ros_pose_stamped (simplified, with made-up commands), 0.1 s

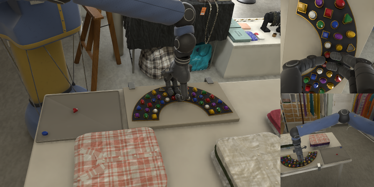R 903 150 20, 0 0 -100, -92 39 0, 6, tips 0 -17 159, 15 17 161, -15 8 158. Base. Camera 1339 -530 725, -52 54 -66, 70 71 3
pose: {position: {x: 0.9027, y: 0.1498, z: 0.0203}, orientation: {x: 0.551, y: -0.835, z: 0.001, w: 0.002}}
gripper: {position: 0.0063}
thumb: {thumb_x: 0.0000, thumb_y: -0.0166, thumb_z: 0.1588}
index: {index_x: 0.0152, index_y: 0.0167, index_z: 0.1610}
middle: {middle_x: -0.0152, middle_y: 0.0078, middle_z: 0.1583}
base: {forward: 0.0000, left: 0.0000, turn_left: 0.000}

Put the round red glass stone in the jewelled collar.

pose: {position: {x: 0.9016, y: 0.1498, z: 0.0274}, orientation: {x: 0.550, y: -0.835, z: 0.001, w: 0.002}}
gripper: {position: 0.0132}
thumb: {thumb_x: 0.0000, thumb_y: -0.0185, thumb_z: 0.1588}
index: {index_x: 0.0152, index_y: 0.0177, index_z: 0.1605}
middle: {middle_x: -0.0152, middle_y: 0.0158, middle_z: 0.1593}
